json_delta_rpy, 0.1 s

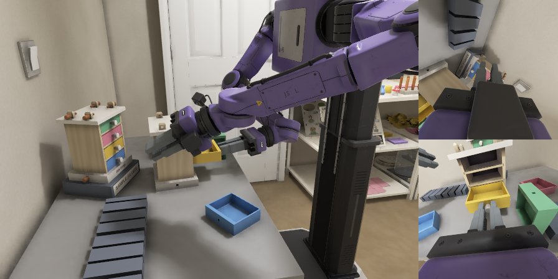R 371 120 77, 98 7 -17, 7 -100 0, 14. L 563 320 171, 86 -18 -47, 50 20 84, 14. Base. Camera 520 936 428, -12 -92 -36, -99 14 -3

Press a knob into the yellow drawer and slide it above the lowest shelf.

{"right": {"position": {"x": 13.8, "y": 0.9, "z": 0.5}, "grip": 0.00}}
